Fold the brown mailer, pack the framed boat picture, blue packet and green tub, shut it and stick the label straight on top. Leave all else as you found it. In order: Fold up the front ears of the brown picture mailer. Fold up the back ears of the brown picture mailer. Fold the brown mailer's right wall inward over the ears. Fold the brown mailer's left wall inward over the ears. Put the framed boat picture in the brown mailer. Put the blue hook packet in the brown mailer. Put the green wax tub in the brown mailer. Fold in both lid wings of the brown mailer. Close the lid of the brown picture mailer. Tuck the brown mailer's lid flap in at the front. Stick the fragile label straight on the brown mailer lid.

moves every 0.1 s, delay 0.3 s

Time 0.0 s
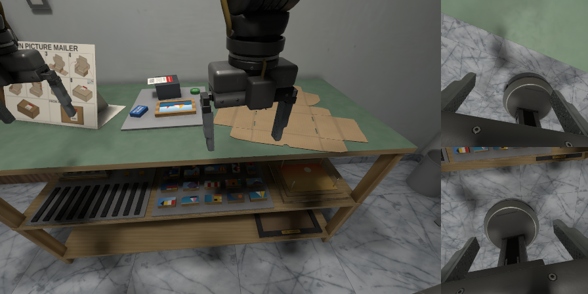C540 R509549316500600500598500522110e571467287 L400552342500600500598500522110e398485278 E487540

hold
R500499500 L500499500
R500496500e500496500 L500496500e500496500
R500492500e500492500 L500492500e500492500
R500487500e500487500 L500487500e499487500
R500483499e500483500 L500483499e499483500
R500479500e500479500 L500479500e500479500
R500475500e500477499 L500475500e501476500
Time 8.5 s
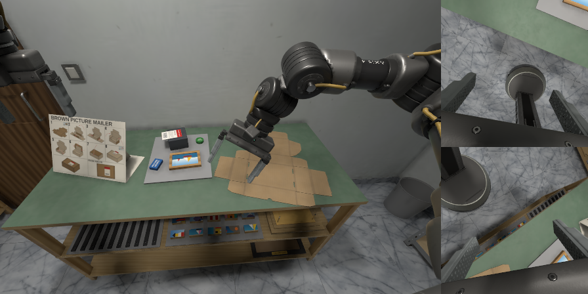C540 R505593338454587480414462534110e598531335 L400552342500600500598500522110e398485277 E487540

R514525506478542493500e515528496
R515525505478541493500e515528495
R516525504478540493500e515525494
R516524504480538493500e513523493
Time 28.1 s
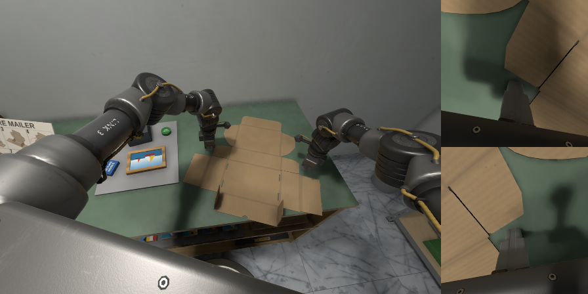C552 R593677359499600500558500582000e596578305 L487678388500600500508500400000e455572347 E515552

R495500501 L506499498
R496498501 L506498498
R495495502 L506495499
R494492502 L507492498
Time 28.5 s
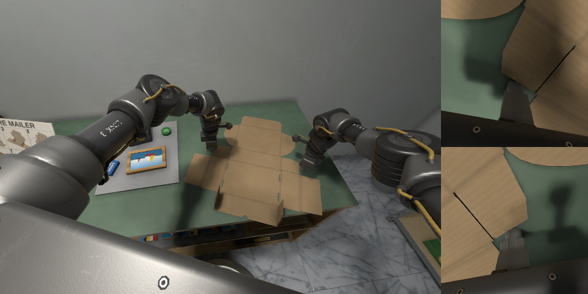C552 R591677360500600500558500581000e594578306 L489678387500600501509501400000e457572347 E515552

R492490502 L507489498
R491488502 L509488497
R490487503 L510488497
R488487503 L512488497
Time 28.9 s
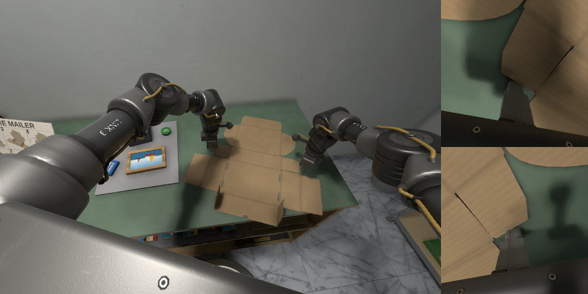C552 R591676360501600500558500581000e595577306 L489676387499600501508501400000e456570347 E515552

R486487503 L514487496
R484487504 L516487496
R482488505501499504500 L518487495499500496500
R480490505501499507500 L520490495498500493500
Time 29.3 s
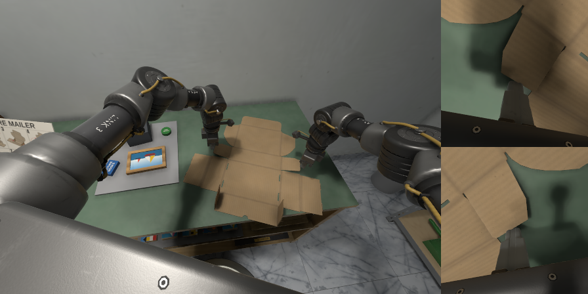C552 R590671360502600500558499581000e597573307 L490671387498600501509501400000e456566349 E515552

R479492506502499509500 L521492495497500491500
R477495506502499511500 L522495495497501489500
R475498507503500513500 L523498494497501488500
R476498506503500513500 L523498495497500487500
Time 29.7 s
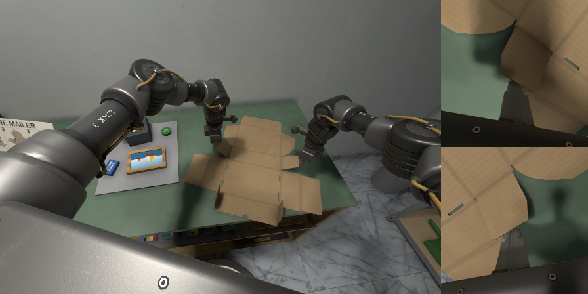C552 R586666362499600500558500581000e597571308 L494666387501600501509501400000e456564350 E515552

R471498507504500513500 L529498492496500487500
R468501507503500513500 L532501491496500487500
R467507508503500513500 L534506491497500487500
R469512509503500513500 L531513492497500487500
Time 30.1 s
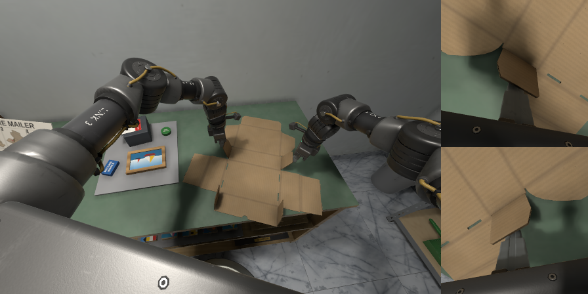C552 R577664363484599504557506582000e600571305 L502664383516599496508495400000e451564349 E515552

R473518507504500512500 L526518494497500488500
R479521506503500510500 L520520495497500490500
R486521503502500507500 L514520496498500493500
R491518502 L510518497
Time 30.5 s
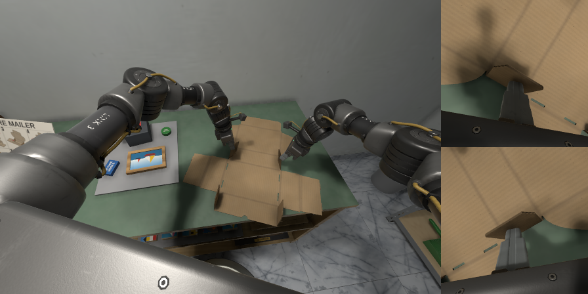C552 R564667367466594509555513582000e597578305 L516667380534594491506488401000e452572348 E515552

R495514501 L505515499
R498510501 L502510499
R499506500 L501506500
hold
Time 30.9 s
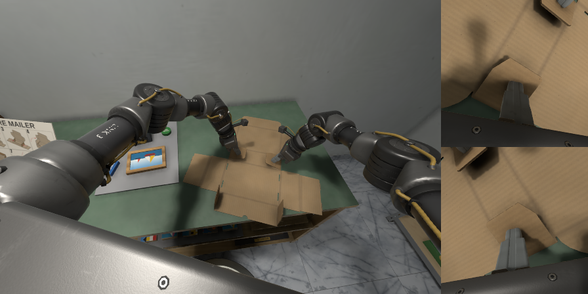C552 R559673368458590511554515583000e593583305 L521674379541590489505485401000e455578346 E515552

hold
R501487490496505496510 L491487496500501501510
R501470479494510491525 L481468492502503501519
R493463472492517488500e536482491 L473454484505509501500e446458517
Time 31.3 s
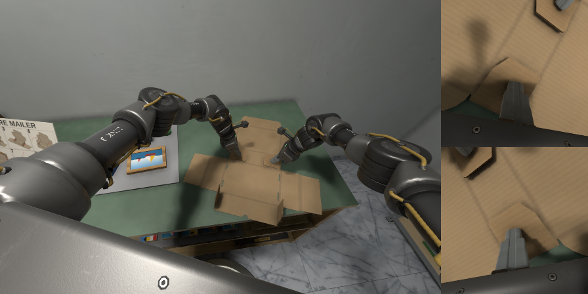C552 R559675369459590511554514583000e591584306 L522675379541590489505486401000e457579346 E515552

R480472467490523488536 L473453472507515502538
R472485469490528490500 L474459462508519504500
R473495474490530491525 L476465458508519505528
R476503480491530492500e479501509 L479477454507515507500
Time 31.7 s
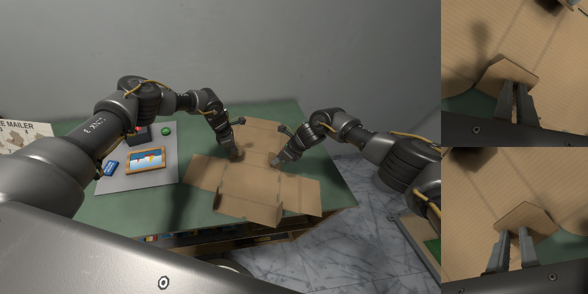C552 R556666360470595509568514572029e601579302 L514664374539591490498490401022e440567350 E515552

R478508484492530493521e475494513 L481486449506510509522
R479510486494531493500e474492513 L483494444504505511500
R480512487495532494521e473501509 L484498443503502512520
R481514488495532494500e470509506 L485502442502500513500
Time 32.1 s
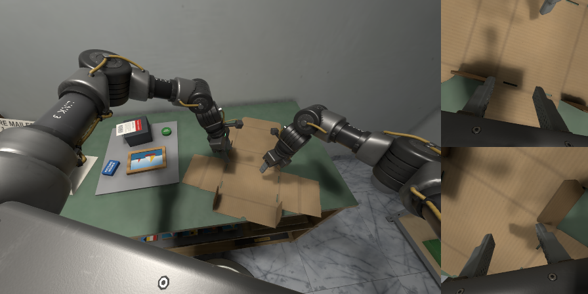C552 R548664352483598506590512543061e598581304 L507653361532594492478499402057e432558351 E515552

R483515490495531494513 L486503445502500512511
R486512492496525495500 L489502454502500510500e530496500
R489509494498519496500 L491501465502501508500
R494505496499511498500 L494500481
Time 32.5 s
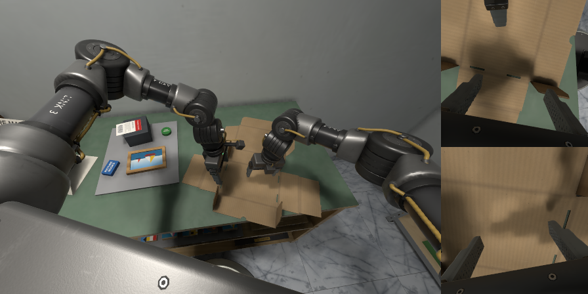C552 R539669347495600503600505496104e584582308 L500651337516599496475500403098e438554352 E515552

hold
hold
hold
R498506498 L497511498
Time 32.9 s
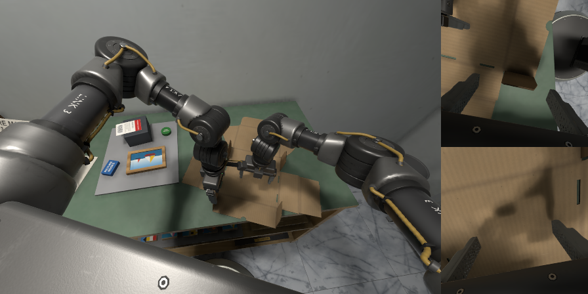C552 R535672345500600500597500474106e579584308 L497652325508600499474501404100e444553351 E515552

R497512495500501500500 L494521496
R497515495 L494529496
R498512498 L497528498500501500500
R499509500 L499525500
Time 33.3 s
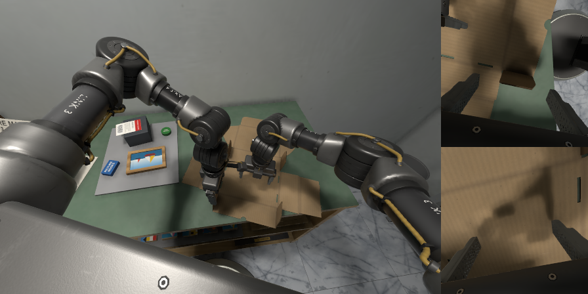C552 R535673344500600500596500473106e578586308 L496654324507600498474500404100e444556351 E515552

R500508500 L500520500
R500509500 L500513500
R500511500 L501507501
L502502507
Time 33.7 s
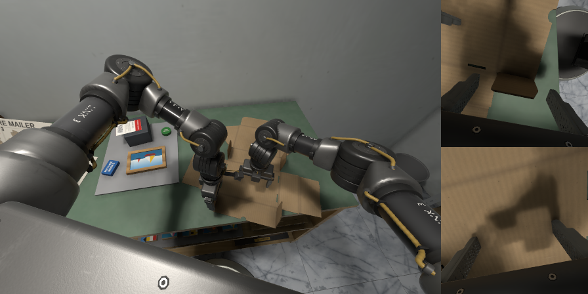C552 R534677344500600500596500472106e577587308 L495664324507600498473500404100e444565351 E515552

L503498513
L504489517e499487502
L505481519500500500496e499479503
L506477523e499476503
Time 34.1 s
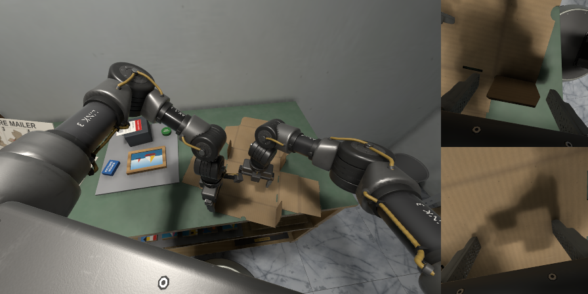C552 R534677344500600500596500473106e577588308 L495667325507600499473501404100e443566351 E515552

L507478528500500500493
L509482534
L510487538500499500494
L511494540
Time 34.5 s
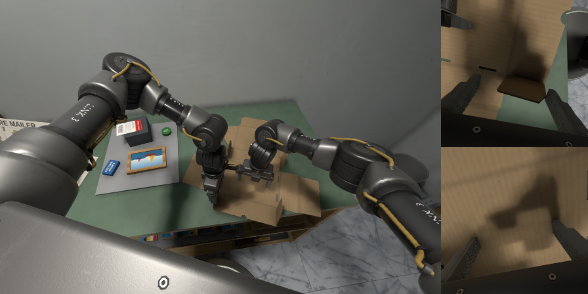C552 R534677345500600501596500472106e577588309 L497660332507600498473500404091e443558353 E515552

L510502539501500500495
L510509537
L509515535e512507499
L508519532e512509498
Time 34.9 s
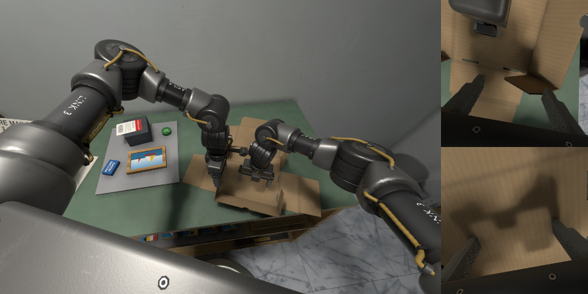C552 R534677344500600500596500472106e577587309 L500654343507600497473499404085e443554353 E515552

L506518524e510510498
L500501503e499500500
L496482484501500499514e489486502
L497470489
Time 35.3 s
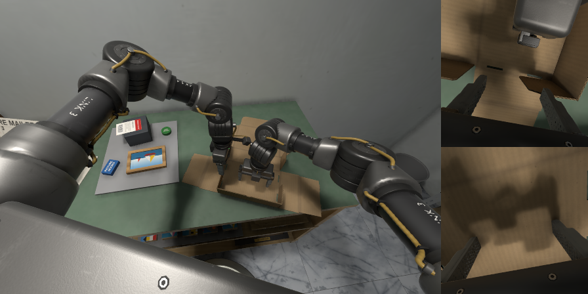C552 R534677344500600500596500472106e577587308 L504658357507600497473499404080e448557352 E515552

L502471509501500500521
L509484533
L513498548500500500507
L514508554
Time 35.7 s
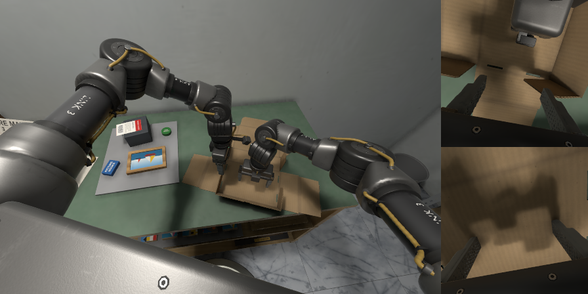C552 R534677344500600500596500472106e577588308 L503653354507600498473500404087e445553352 E515552

L512514552
L510527542500500500500
L507540528
L504543514
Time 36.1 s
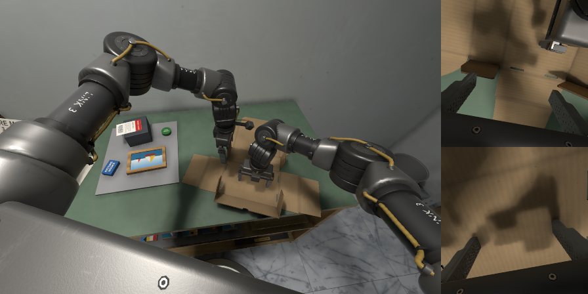C552 R534677344500600500596500472106e577588308 L507650371507600498473500404108e454553351 E515552

L501534506
L499520497e500509498
L497508491
L496492487499500500500
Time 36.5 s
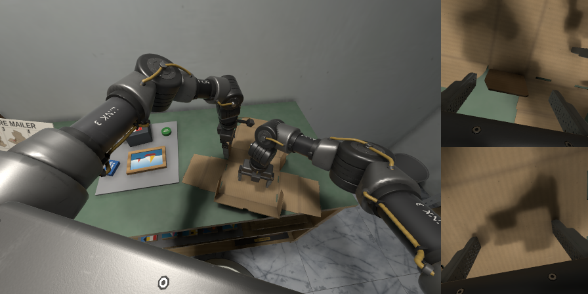C552 R534677344500600500596500472106e577588308 L510662380507600498473500404108e462562348 E515552

L496482486498500500488
L495478483497500501500
L494479480496500501467
L494484479496500501500
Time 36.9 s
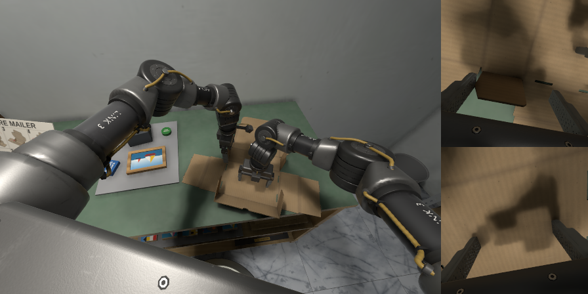C552 R534677344500600500596500472106e577588308 L509665377507600499473501404108e461563349 E515552

L494491478495500502460
L495497480495500502460
L494503480495500502462
L494509480
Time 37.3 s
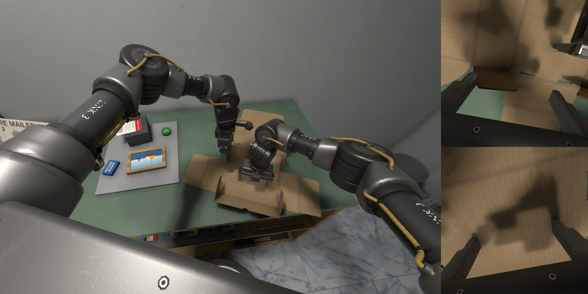C552 R534677344500600500596500473106e577588308 L507656371507600497473499404108e454556351 E515552

L494513480
L494515482
L495516486
L497515492
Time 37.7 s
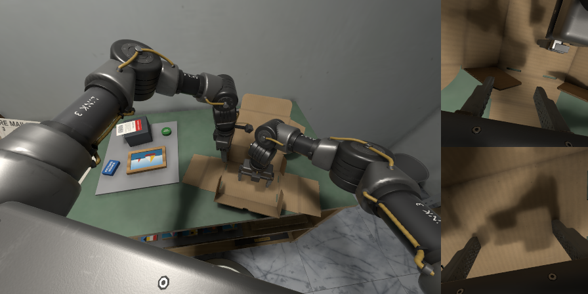C552 R534677345500600500596500472106e577588309 L505654364506600495474496404058e451554352 E515552

L498513497
hold
hold
R501496500500492502476
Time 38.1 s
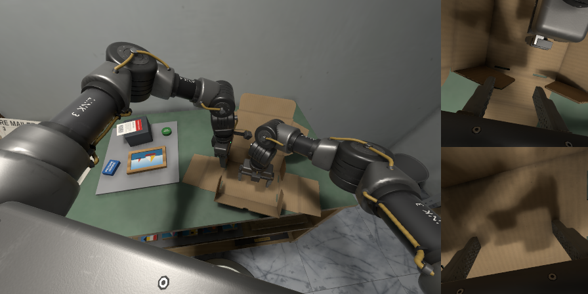C552 R534677345500600501596500472106e577588309 L504655359506600495474496404057e448556352 E515552

R501481499501484504460e520486502
R503467500502479505460e526471506
R504462499502479504460e525463507
R506462494501479504461e527464504
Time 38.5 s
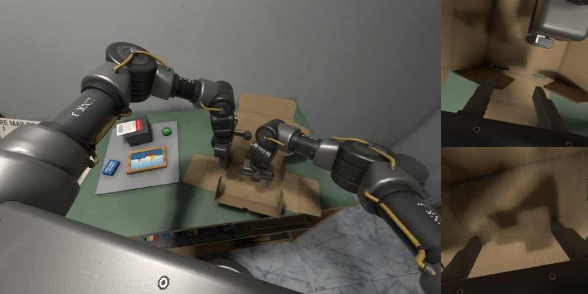C552 R535676344499600501598501478096e578587308 L504655358506600494474496404057e448556352 E515552

R507462489502479504460e531466500
R511463483502479504466e535469496
R515465477502479504468e536469493 Le504504499
R520473466501482502500e537470490
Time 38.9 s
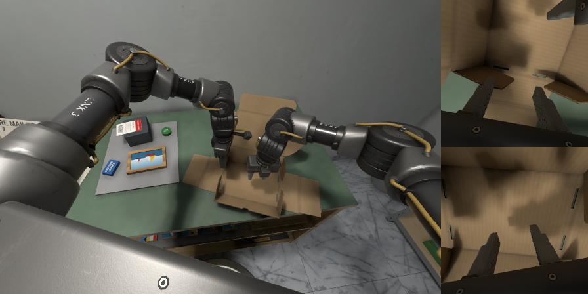C552 R536659341492600504599508510031e591573310 L504655358506600494474496404057e448555352 E515552

R526481454500484500500e538469487
R529494444499489497500e533481486
R530502443499493496500
R524512455498496496500
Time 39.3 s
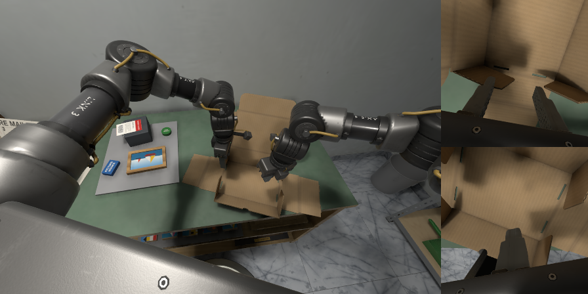C552 R541649331488599505594510532000e601563308 L504655358506600494474496404057e448555352 E515552

R516517472
R508514488
R503508497
hold
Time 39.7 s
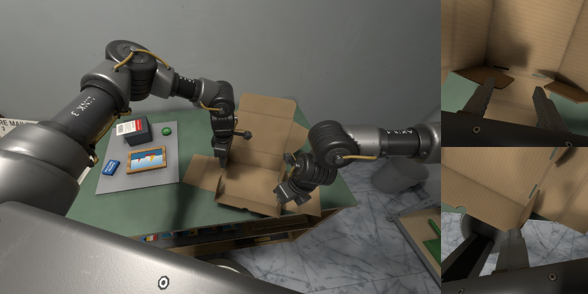C552 R552650310492600503591506541000e613561302 L504655358506600494474496404057e448555352 E515552

hold
hold
R500501503500499500500
hold
R501504506500499499500
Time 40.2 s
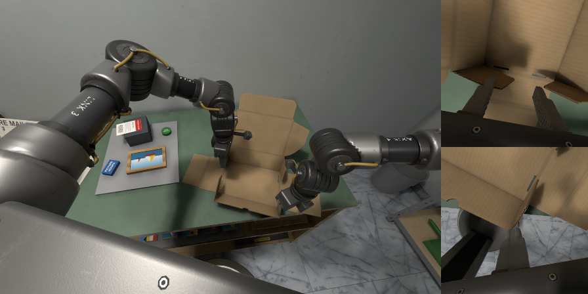C552 R552652308493600502591506541000e614562301 L504655358506600494474496404057e449555352 E515552

R502507511
R504507518
R505504523499500500500
R506503526
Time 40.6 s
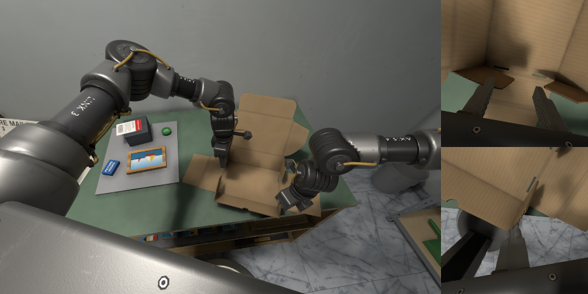C552 R553652309493600502591505542000e614563301 L504655358506600494474496404057e449555352 E515552

R506505526
R506507525
R506509524
R506510523
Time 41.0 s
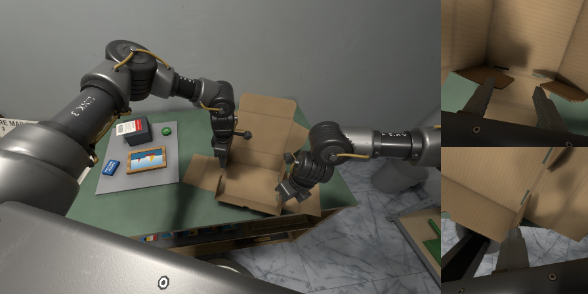C552 R555654317493600502591505542000e613563301 L504655358506600494474496404057e449555352 E515552

R506511521
R505512519
R505513516 L499512500
R504513513 L498515496499500500500
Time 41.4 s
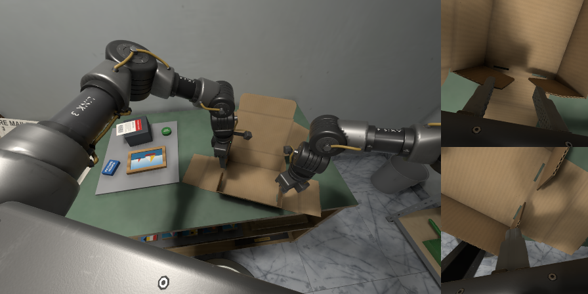C552 R557656326493600502591505542000e612564302 L504655358506600494474496404057e449555352 E515552

R504512510e496502502 L497518492500500499500
R503510506 L496522490502501499500
R501507503 L496523491502500500500
L497522495
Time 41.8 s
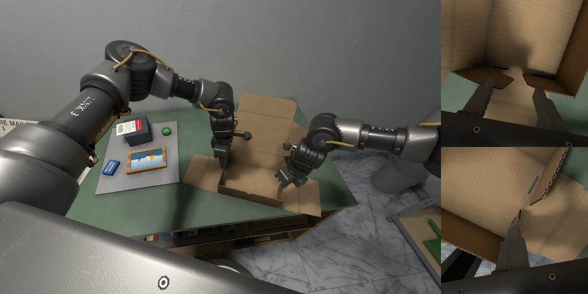C552 R558659331493600502591505542000e611565303 L504656357507600496474498404057e447555352 E515552

L499519500498500500500
hold
hold
R519495499499509499500
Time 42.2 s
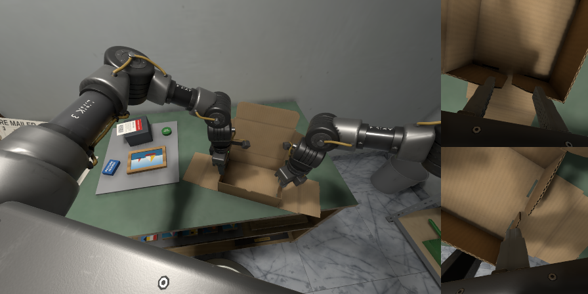C552 R558660332493600502591505542000e610565303 L503659353507600500473502404056e446558352 E515552

R538487496498519498500
R556490495498526498500
R562501494498527498500 L500513503499500501500
R563513494498527498500e534503471
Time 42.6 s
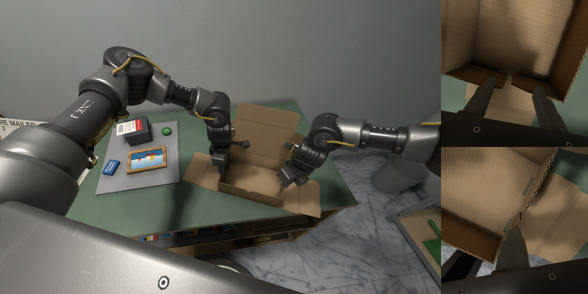C552 R565657331495600502595504531000e615563300 L503659353508600499473501404056e446558352 E515552

R562519495498526498500e529506472
R560526495498525497500e524510474
R555530496498522497500e518515477
R539533497499515498500e509517486
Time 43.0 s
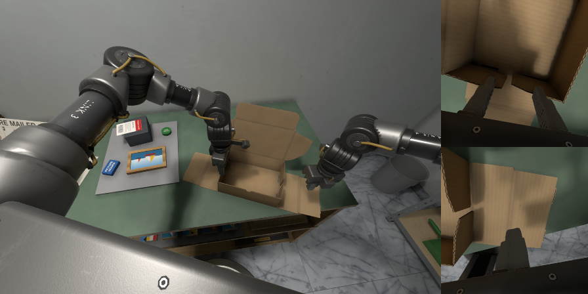C552 R588660327498600501600502496000e628564289 L503660353507600499473501404056e446558352 E515552

R521531500500508499500e502516493
R506521501
R500510503
hold
